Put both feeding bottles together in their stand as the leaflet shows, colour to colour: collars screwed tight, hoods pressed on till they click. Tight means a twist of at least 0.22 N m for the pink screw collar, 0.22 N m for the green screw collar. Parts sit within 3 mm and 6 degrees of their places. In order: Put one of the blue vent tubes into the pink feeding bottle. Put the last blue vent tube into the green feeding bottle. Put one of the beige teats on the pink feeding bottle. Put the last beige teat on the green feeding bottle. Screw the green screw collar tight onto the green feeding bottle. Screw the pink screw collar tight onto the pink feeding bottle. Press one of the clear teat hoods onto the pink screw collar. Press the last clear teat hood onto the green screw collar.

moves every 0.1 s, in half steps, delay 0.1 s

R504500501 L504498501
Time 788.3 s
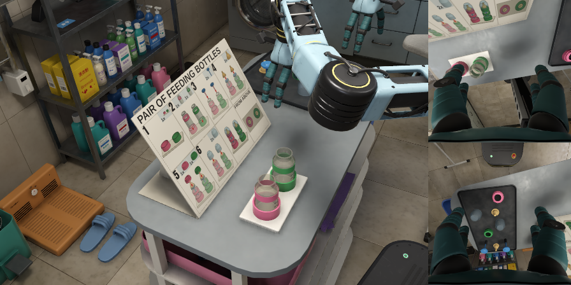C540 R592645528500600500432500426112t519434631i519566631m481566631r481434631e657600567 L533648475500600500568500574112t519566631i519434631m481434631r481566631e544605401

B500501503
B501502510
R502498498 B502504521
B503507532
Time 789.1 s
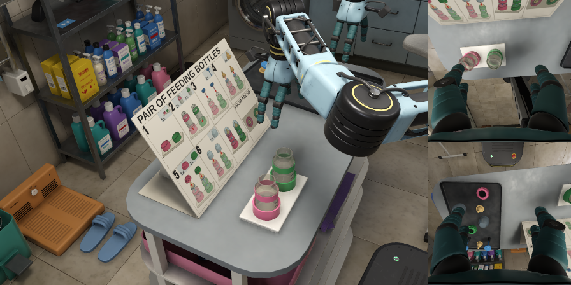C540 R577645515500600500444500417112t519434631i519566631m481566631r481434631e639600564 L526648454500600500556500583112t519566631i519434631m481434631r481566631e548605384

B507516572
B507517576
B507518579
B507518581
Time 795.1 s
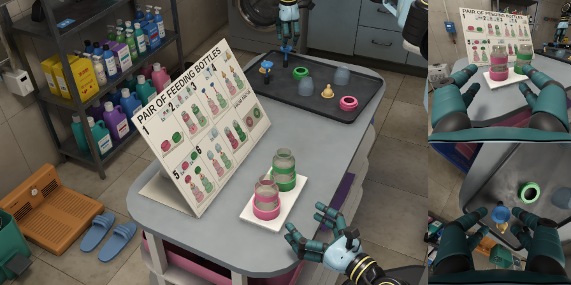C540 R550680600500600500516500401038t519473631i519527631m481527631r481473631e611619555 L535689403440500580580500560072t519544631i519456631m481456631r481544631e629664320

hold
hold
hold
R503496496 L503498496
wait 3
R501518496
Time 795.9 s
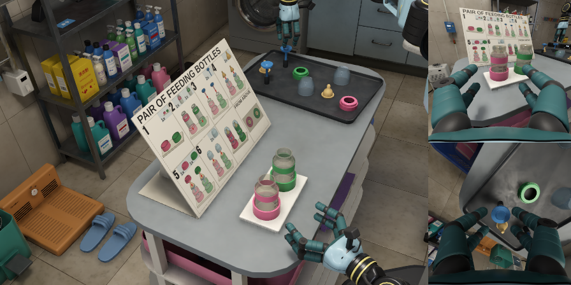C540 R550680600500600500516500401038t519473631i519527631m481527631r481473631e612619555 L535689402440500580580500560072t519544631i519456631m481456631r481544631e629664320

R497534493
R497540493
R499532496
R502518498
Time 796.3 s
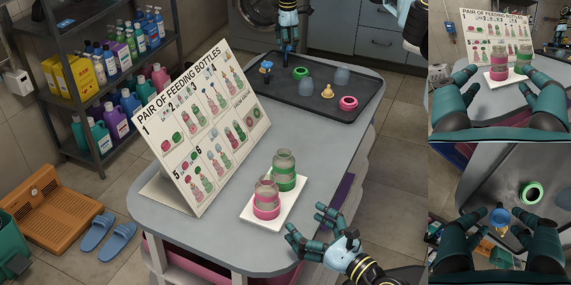C540 R549685599500600500516500401038t519473631i519527631m481527631r481473631e611619555 L535689402440500580580500560072t519544631i519456631m481456631r481544631e629664320

R504508499
hold
hold
hold
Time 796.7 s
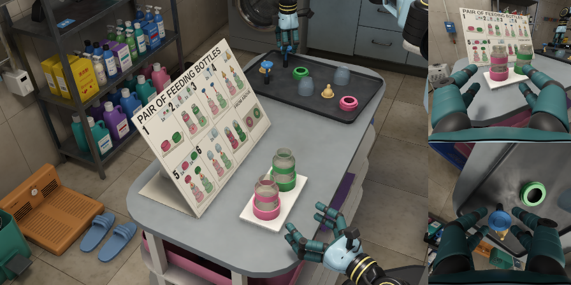C540 R549687599500600500516500401038t519473631i519527631m481527631r481473631e610619555 L535689402440500580580500560072t519544631i519456631m481456631r481544631e629664320

Rt500506500i500494500m500494500r500506500
Rt500512500i500488500m500488500r500512500
Rt500512500i500488500m500488500r500512500
Rt500502499i500497499m500497499r500503499
Rt500503498i500494497m500493497r500507497
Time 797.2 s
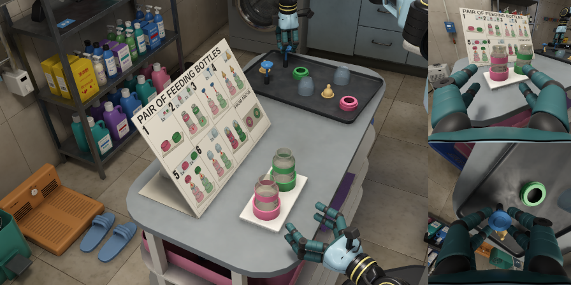C540 R549687599500600500516500401021t519482632i519519631m481520632r481480632e610619555 L535689402440500580580500560072t519544631i519456631m481456631r481544631e629664320

Rt500504498i500493497m500492497r500508497
hold
Rr500507498
Rr500506498
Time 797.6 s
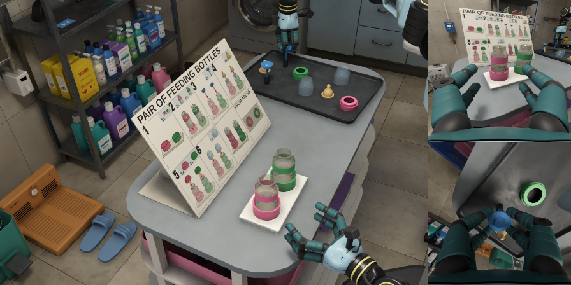C540 R549687599500600500516500401020t519482631i519518630m481518631r481482631e610619555 L535689402440500580580500560072t519544631i519456631m481456631r481544631e629664320

hold
hold
R502466498
R501434492
R496410465
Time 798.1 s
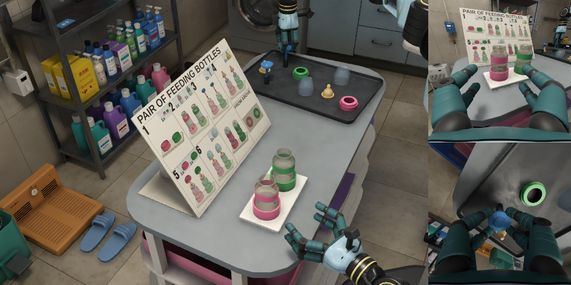C540 R549686599500600500516500401018t519483631i519517630m481518631r481483630e611619555 L535689402440500580580500560072t519544631i519456631m481456631r481544631e629664320

R490408427
R482428390e533504499
R476452362
R473470347498500500500
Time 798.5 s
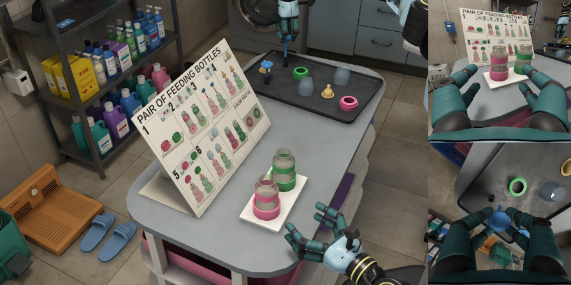C540 R547672590500600501516501401018t519483631i519517630m481518630r481482630e616618555 L535689402440500580580500560072t519544631i519456631m481456631r481544631e629664320

R474478342
R474480340
R476478340
R476478338e466502498
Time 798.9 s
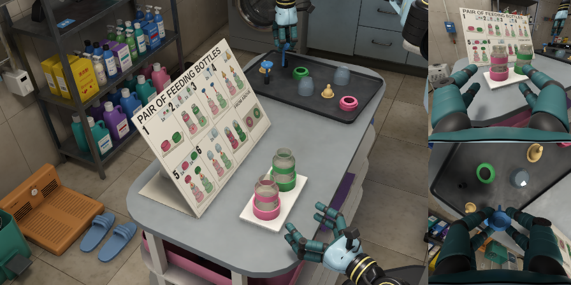C540 R542668565500600501516501401018t519483631i519517630m481518630r481482630e618618555 L534689402440500580580500560072t519544631i519456631m481456631r481544631e629664320

R474480338
R474480340
R474480340
R474480338
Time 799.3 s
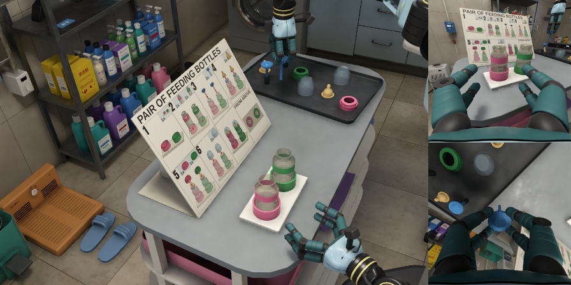C540 R537664538500600501516501401018t519483631i519517630m481518630r481482630e611618555 L535689402440500580580500560072t519544631i519456631m481456631r481544631e629664320

R474480338
R474480338
R476478340
R476480340e387476451
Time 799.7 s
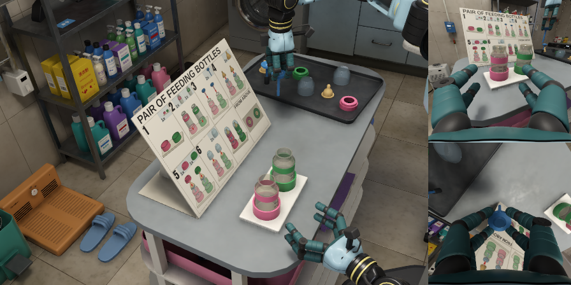C540 R532661512500600501516501401018t519483631i519517630m481518630r481482630e596616552 L535689402440500580580500560072t519544631i519456631m481456631r481544631e629664320

R476480340e383474438
R474478340
R474478338
R474480338
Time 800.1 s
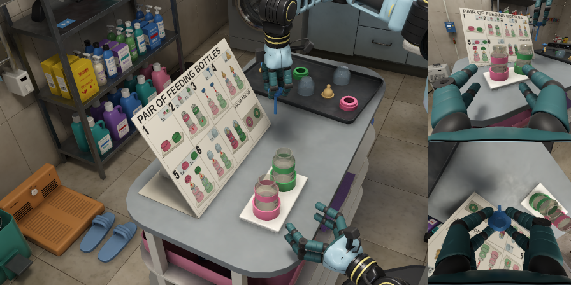C540 R527658486500600501516501401018t519483631i519517630m481518630r481482630e576612543 L535689402440500580580500560072t519544631i519456631m481456631r481544631e629664320

R476482338
R476488338e413482380
R476496340e424482372 L504498501
R475502344e437486368
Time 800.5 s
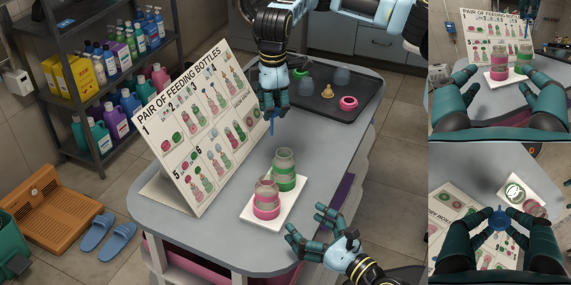C540 R521655459501600501516501401018t519483631i519517630m481518630r481482630e558609525 L534689402440500580580500560072t519544631i519456631m481456631r481544631e629664320

R478506354e449494368
R482508377e464498385
R487508405i501496499m501494498r501505499
R495504442
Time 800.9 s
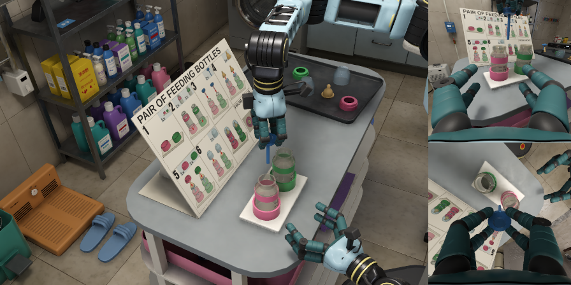C540 R517655434501600501516501401018t519483631i519517630m481518630r481482630e548607503 L535689402440500580580500560072t519544631i519456631m481456631r481544631e629664320

hold
hold
R502500500
hold
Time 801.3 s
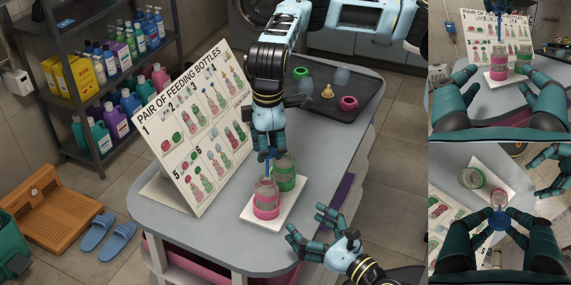C540 R516656427500600500516500401018t519483631i519518630m481518630r481482631e547607497 L535689402440500580580500560072t519544631i519456631m481456631r481544631e629664320

hold
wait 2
R501498504
hold
hold
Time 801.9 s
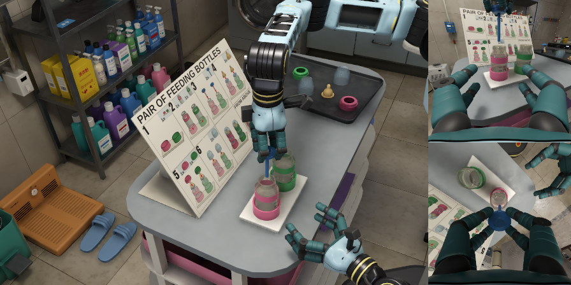C540 R516656427500600500516500401018t519483631i519518630m481518630r481482631e547607497 L535689402440500580580500560072t519544631i519456631m481456631r481544631e629664320

hold
R502524502
R504550503
R504576503t499503499i501496499m501494498r501506498
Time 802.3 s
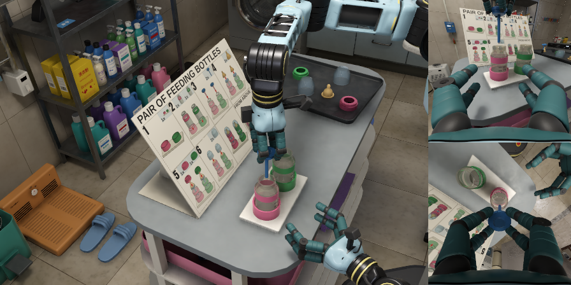C540 R516658427500600500516500401018t519483631i519518630m481518630r481482631e547607497 L535689402440500580580500560072t519544631i519456631m481456631r481544631e629664320

R504586503i501496499m501494498r501506498
R502578502i501496499m501494498r501505498
R502566502i501496499m501494498r501505498
R504546503i501495499m501494498r501505498e500514500
